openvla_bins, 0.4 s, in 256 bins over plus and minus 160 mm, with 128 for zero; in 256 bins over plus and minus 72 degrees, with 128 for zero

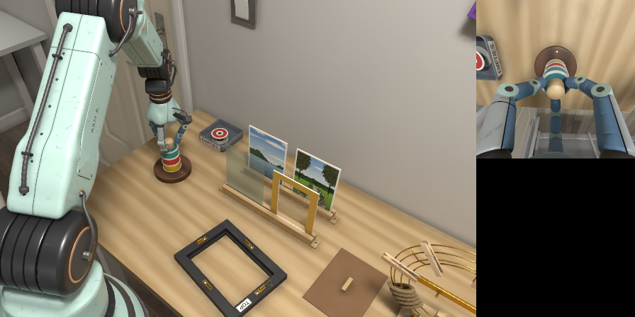R -203 -50 1130, 1 74 67, -91 28 -30, 36, tips 0 -26 147, 23 13 147, -22 13 146. Base. Camera 841, -1 -74 -67

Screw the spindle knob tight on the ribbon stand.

128 128 128 128 132 132 43 128 134 128 124 126 128 131 126 129 128 128 128
